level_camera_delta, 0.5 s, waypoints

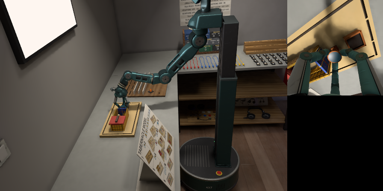R -259 919 1528, -1 100 -1, 92 2 39, 34, tips 0 -26 152, 21 12 153, -22 13 152. Base. Camera 992, -6 48 87, 99 11 0

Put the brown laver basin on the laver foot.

R500505500500500500485t500507498i491493496m509493496 B500500500
